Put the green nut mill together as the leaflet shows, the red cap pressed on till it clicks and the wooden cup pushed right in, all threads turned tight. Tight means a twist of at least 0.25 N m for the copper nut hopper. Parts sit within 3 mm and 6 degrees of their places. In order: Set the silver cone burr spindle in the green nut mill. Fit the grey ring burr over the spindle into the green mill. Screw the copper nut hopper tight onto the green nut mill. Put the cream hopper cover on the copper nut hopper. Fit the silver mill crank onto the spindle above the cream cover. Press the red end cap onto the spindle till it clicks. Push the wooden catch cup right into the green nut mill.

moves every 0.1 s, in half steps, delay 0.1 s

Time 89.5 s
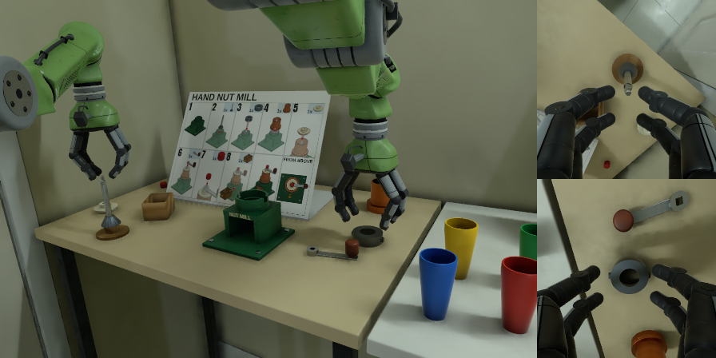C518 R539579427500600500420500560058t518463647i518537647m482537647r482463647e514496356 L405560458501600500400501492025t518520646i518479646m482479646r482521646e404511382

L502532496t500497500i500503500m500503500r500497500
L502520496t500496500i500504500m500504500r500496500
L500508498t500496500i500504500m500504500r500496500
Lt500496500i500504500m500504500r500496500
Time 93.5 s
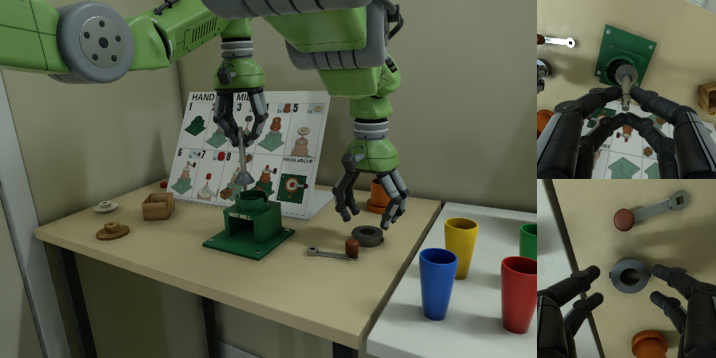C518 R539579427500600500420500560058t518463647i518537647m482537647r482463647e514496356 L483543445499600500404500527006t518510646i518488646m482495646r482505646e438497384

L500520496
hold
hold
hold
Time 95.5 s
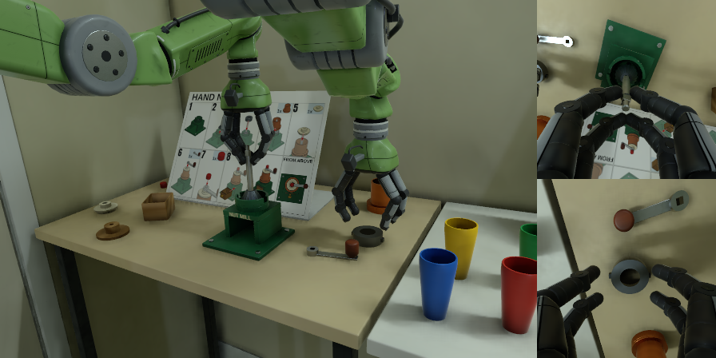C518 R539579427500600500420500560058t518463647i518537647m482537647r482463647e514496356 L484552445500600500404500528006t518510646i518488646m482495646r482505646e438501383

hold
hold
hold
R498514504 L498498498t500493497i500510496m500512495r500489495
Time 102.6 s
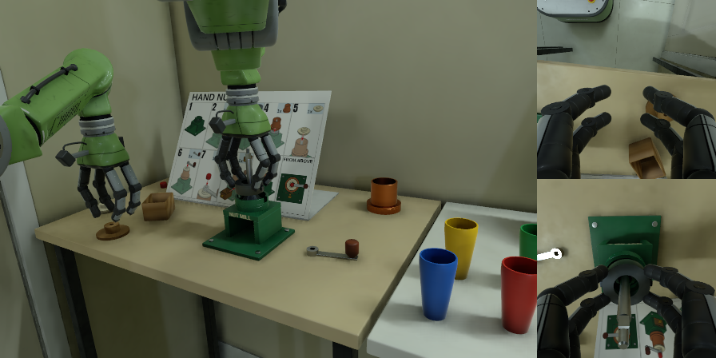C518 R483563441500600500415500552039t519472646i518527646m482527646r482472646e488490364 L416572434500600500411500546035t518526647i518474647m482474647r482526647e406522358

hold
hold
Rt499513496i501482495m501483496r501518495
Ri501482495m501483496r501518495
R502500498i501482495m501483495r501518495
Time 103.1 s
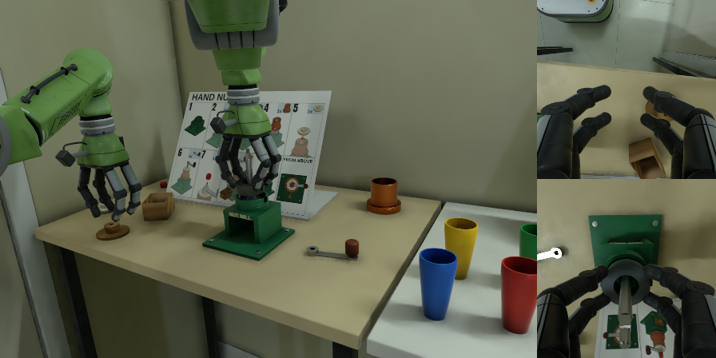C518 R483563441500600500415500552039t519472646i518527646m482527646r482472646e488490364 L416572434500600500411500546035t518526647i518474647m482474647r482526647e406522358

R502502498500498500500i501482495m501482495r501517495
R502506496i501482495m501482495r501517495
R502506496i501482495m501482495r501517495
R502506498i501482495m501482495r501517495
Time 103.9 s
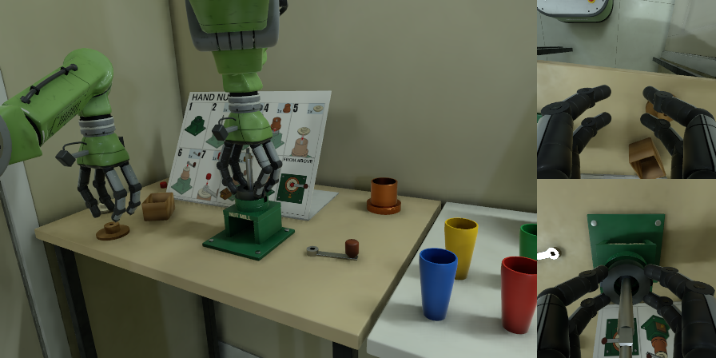C518 R483567441500600499414500551039t518473646i518527646m482527647r482473646e488490365 L416572434500600500411500546035t518526647i518474647m482474647r482526647e406522358

Ri501482495m501482495r501517495
Ri501482495m501482495r501517495
Ri501482495m501482495r501517495
R502498496t500507498i501491498m501491498r501509498
R502496496t500501500i500499500m500499500r500501500
Rt500499500i500501500m500501500r500499500
Rt500498500i500501500m500501500r500499500
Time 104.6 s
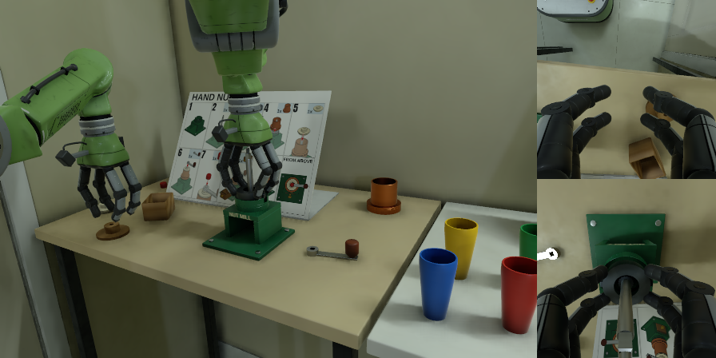C518 R483567441500600500414500551041t519472647i518529647m482529647r482471647e488490365 L416572434500600500411500546035t518526647i518474647m482474647r482526647e406522358

Rt500498500i500502500m500502500r500498500
Rt500498500i500503500m500503500r500498500
R502484496500496500500t500494500i500506500m500507500r500494500
R502456496500488500500 Le500508504
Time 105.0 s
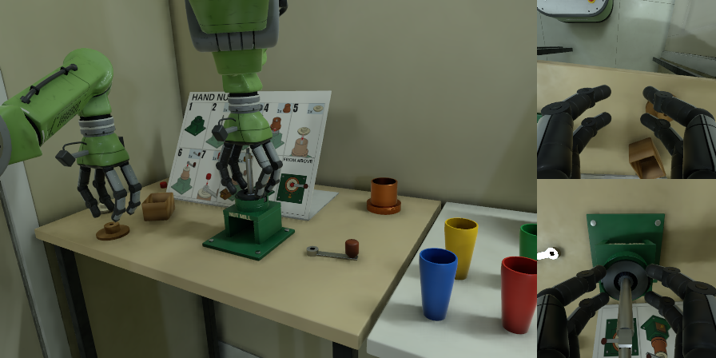C518 R483566441500600500414500551046t519469647i518531647m482531647r482469647e488490365 L416572434500600500411500546035t518526647i518474647m482474647r482526647e406522358

R502424496500474500500m500504500
R500400496500460500500r500498500
R502398496500456500500t500499500i500502500r500498500
R507414493500460500500i500501500
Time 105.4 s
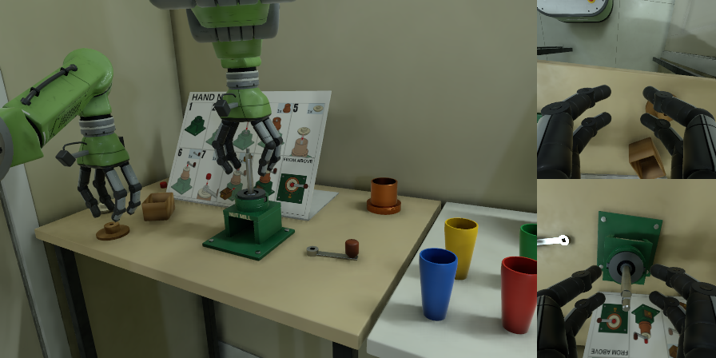C518 R483553441500600500406500535055t519464647i518535647m482536647r482465646e488487363 L416572434500600500411500546035t518526647i518474647m482474647r482526647e406523358

R525442487498462500500
R546470481498464500500
R574494475498460500500i500501500m500501500
R595508468498454500500
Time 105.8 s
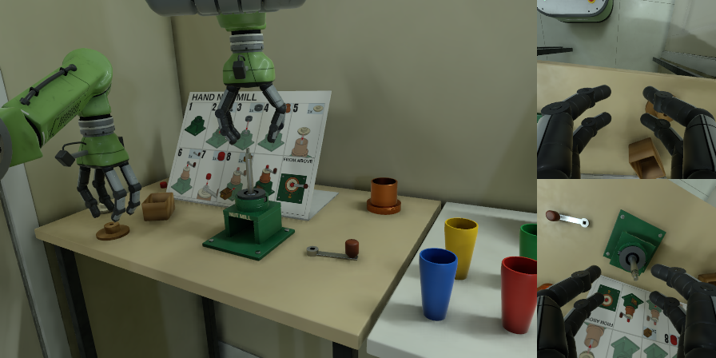C518 R488540439500600500400500508056t519464646i518536647m482536647r482464646e491481362 L416572434500600500411500546035t518526647i518474647m482474647r482526647e406523358

R605518463500450500500
R607524461500450498500
R607528463500450498500t500499500r500499500
R605530463500448498500
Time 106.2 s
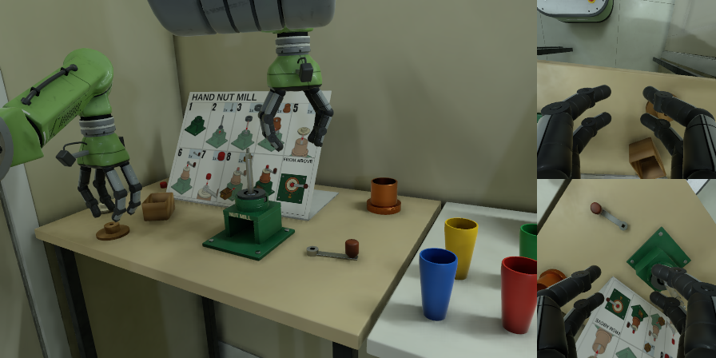C518 R509543433499600500404500473057t519464646i518537647m482537647r482464646e500484356 L416572434500600500411500546035t518526647i518474647m482474647r482526647e406523358

R605530463500448500500
R605532463500448500500
R605532465500448498500i500501500m500501500
R603532464500450498500
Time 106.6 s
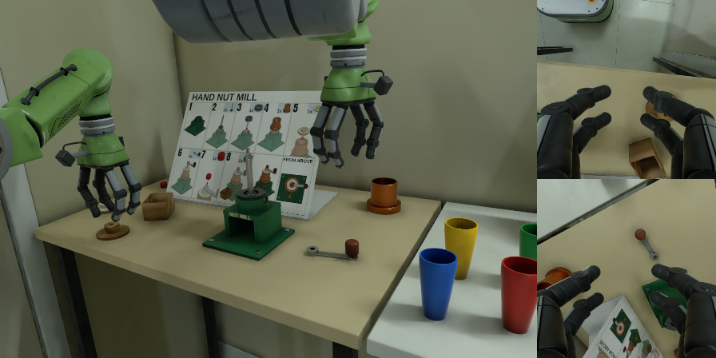C518 R532550426499600500421499439057t519463646i518537647m482537647r482463646e510486351 L416572434500600500411500546035t518526647i518474647m482474647r482526647e406523358

R605530463502450498500
R605530465502448500500
R603530466500450498500t500499500r500499500
R599530466500452498500
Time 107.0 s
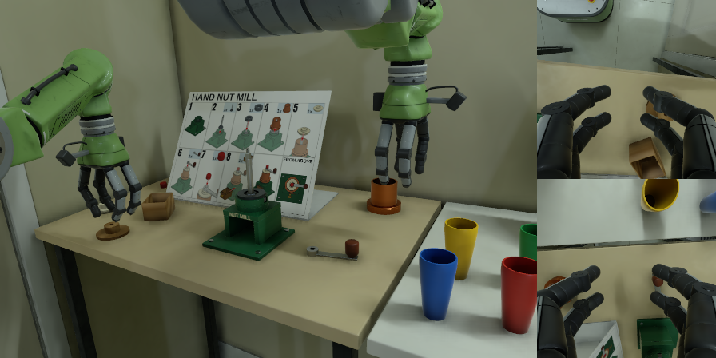C518 R554557419499600500449500414058t519463646i518537647m482537647r482463646e520486349 L416572434500600500411500546035t518526647i518474647m482474647r482526647e406523358

R583524470502458498500
R560516480502470500500
R535508486502482498500
Re506536497
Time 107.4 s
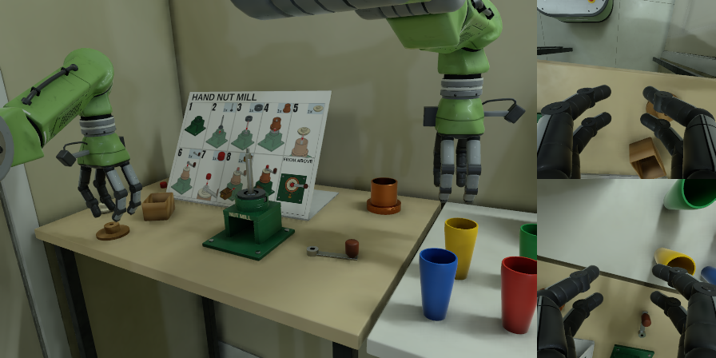C518 R572563413499600500476500403059t519462646i518537647m482537647r482462646e530485350 L416572434500600500411500546035t518526647i518474647m482474647r482526647e406523358

R500498496
R498498498500500500500
hold
hold
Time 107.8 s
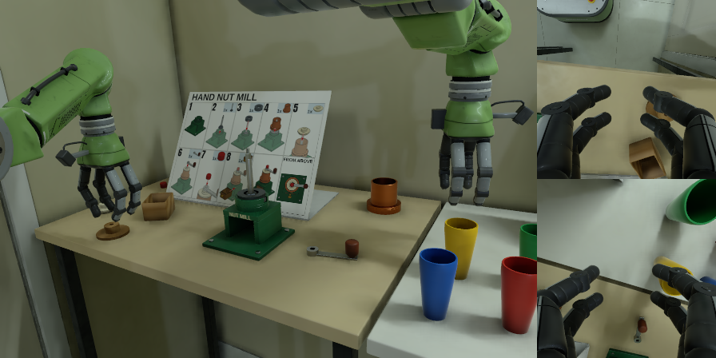C518 R573563412500600500479500402059t519462646i518537647m482537647r482462646e531485349 L416572434500600500411500546035t518526647i518474647m482474647r482526647e406523358

hold
hold
hold
R496498498
hold
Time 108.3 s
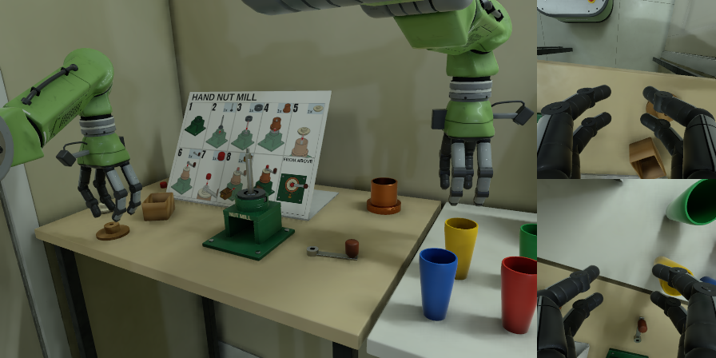C518 R574563412500600500479500402059t519462646i518537647m482537647r482462646e531485350 L416572434500600500411500546035t518526647i518474647m482474647r482526647e406523358

hold
hold
B502502500
B510508501
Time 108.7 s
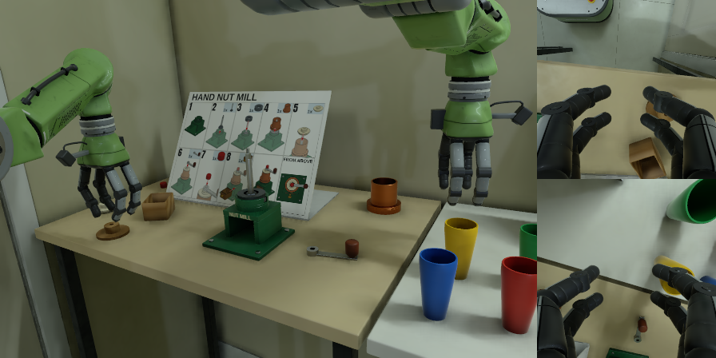C518 R573563413500600500479500402059t519462646i518537647m482537647r482462646e531485350 L416572434500600500411500546035t518526647i518474647m482474647r482526647e406523358

B520516502
B530525503
B538532503
B545537504
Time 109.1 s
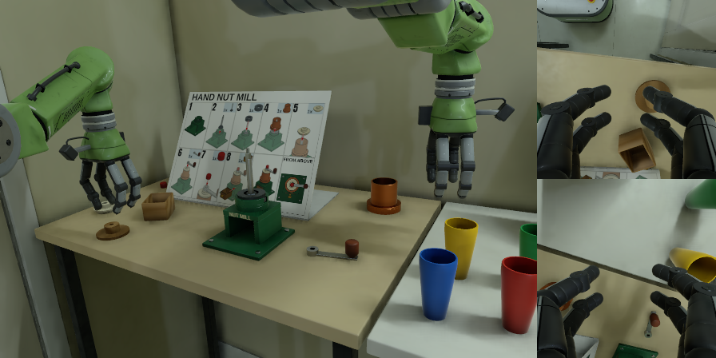C518 R570563424499600501480501402059t519462646i518537647m482537647r482462646e528485360 L413571444500600500411499545035t518526647i518474647m482474647r482526647e404523368

B548539504
B548539504
B545537504
B539533504
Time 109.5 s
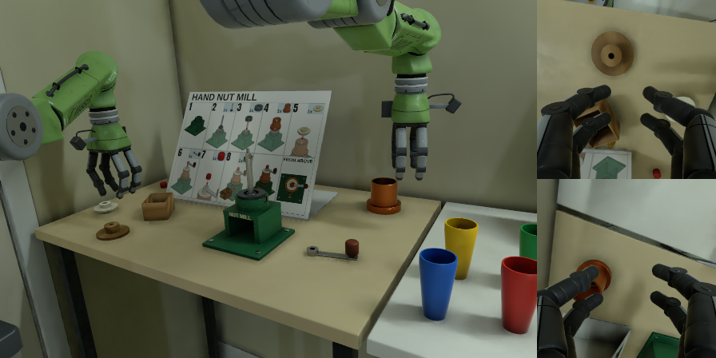C518 R562564452500600500481500402059t519462646i518537647m482537647r482462646e521485385 L404572471500600500410500544035t518526647i518474647m482474647r482526647e397523392

B532527503
B523519502
R499496492 B513511501
hold
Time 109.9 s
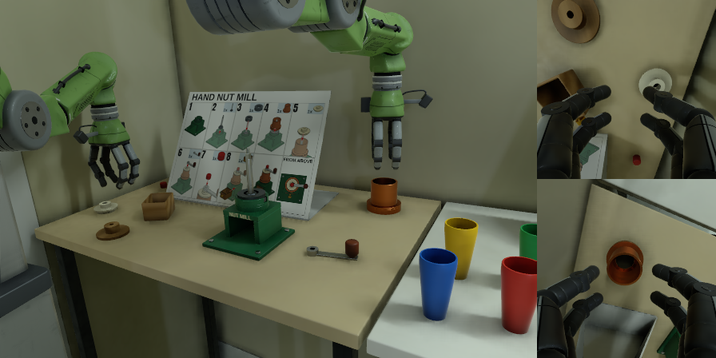C518 R556563469500600500482500402059t519462646i518537647m482537647r482462646e516485403 L398572486500600499410500543035t518526647i518474647m482474647r482526647e391523408

hold
hold
hold
hold
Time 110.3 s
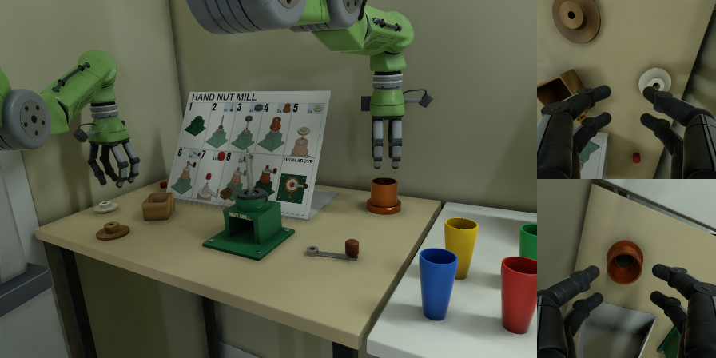C518 R556563468500600500482500402059t519462646i518537647m482537647r482462646e515485404 L399571485500600500410500543035t518526647i518474647m482474647r482526647e391523410

hold
hold
hold
hold
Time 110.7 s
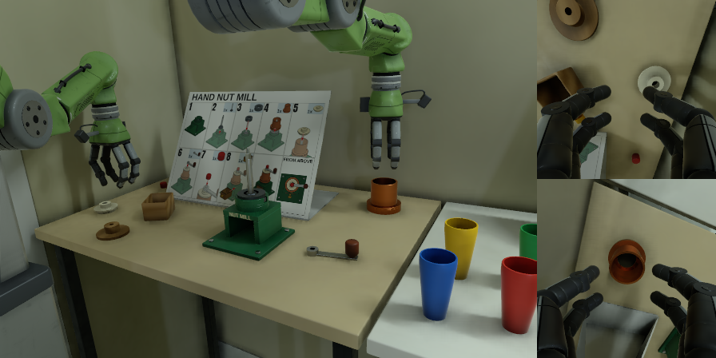C518 R556563469500600500482500402059t519462646i518537647m482537647r482462646e515485405 L399572486500600500410500543035t518526647i518474647m482474647r482526647e391523410

hold
R500518496500488500500e502512504 L486506505500472500500
R500540498500476500500 L473514514500442500500
R500554498500474500500 L465516517500428500500
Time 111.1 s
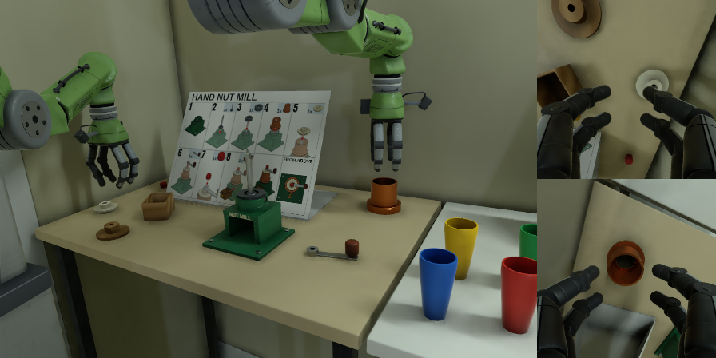C518 R556568468499600500490500400059t519462646i518537647m482537647r482462646e515487405 L396573487500600500403500524035t518526647i518474647m482474647r482526647e390523411

R502552498500480498500 L463516517500424500500
R500548496 L463516515500424500500
R498538496502496500500t500503500i500497500m500497500r500503500 L463516515502426500500
R498522496t500505500i500495500m500495500r500505500 L465514513502430502500
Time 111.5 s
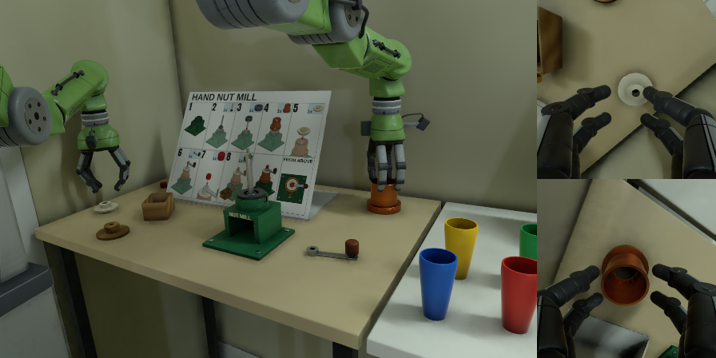C518 R557577469500600499499499400059t519462646i518537647m482537647r482462646e516489407 L390576491500600499403500476035t518526647i518474647m482474647r482526647e389522414

R500510496t500505500i500495500m500495500 L471514512502438500500
Rt500505500i500495500m500495500r500505500 L482506507502462500500
Rt500505500i500495500m500494500r500505500 L494502500500486500500
Rt500505500i500495500m500494500r500505500
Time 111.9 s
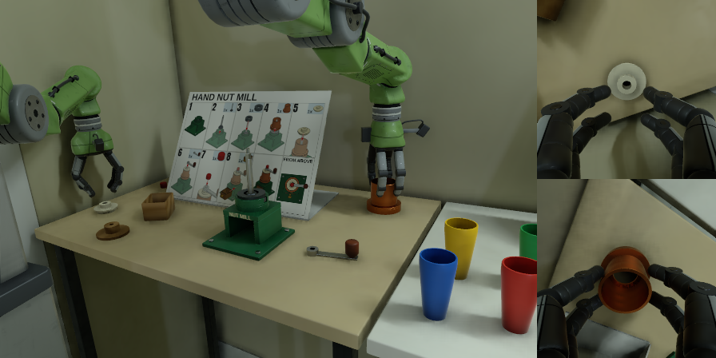C518 R557579469500600500500500400047t519468647i518532647m482532647r482468646e517491407 L385579493500600500418500443035t518526647i518474647m482474647r482526647e387521416

Rt500499500i500495500m500494500r500501500
Rt500504499i500494498m500493498r500506499 L500498498
Rt500514496i500482494m500481494r500519495
Rt500523493i500471489m500470489r500531489
Rt500525492i500469488m500468487r500534487
Ri500469488m500468487
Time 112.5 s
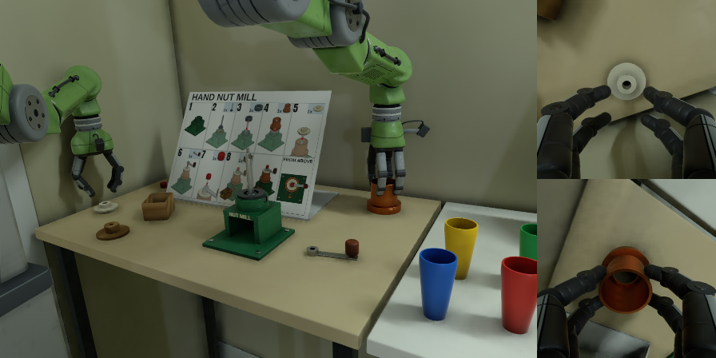C518 R556579468500600500500500400040t519471646i518527646m482528646r482471646e517491407 L385579493500600500418500443035t518526647i518474647m482474647r482526647e387521416

Rm500467487
Rt499522492i500468488
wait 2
R491470489500488500500e487514483
R482442475500472500500
R467422460500454500500
